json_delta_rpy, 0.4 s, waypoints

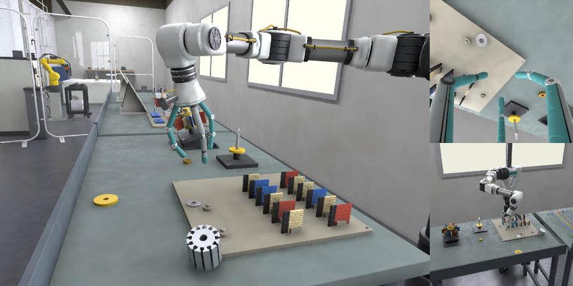R 634 -325 951, -25 -11 -96, -3 -99 12, 74, tips 0 -43 199, 38 22 200, -38 22 200. Base. Camera 906 382 1179, -40 -88 -25, -92 40 4

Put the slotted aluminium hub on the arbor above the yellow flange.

{"arm": {"position": {"x": 61.1, "y": 51.7, "z": -16.4}, "rotation": {"roll": -2.1, "pitch": 2.5, "yaw": 0.6}, "thumb": {"thumb_x": 0.0, "thumb_y": -0.2, "thumb_z": 0.0}, "index": {"index_x": 0.0, "index_y": -0.1, "index_z": 0.1}, "middle": {"middle_x": 0.0, "middle_y": -0.1, "middle_z": 0.1}}}
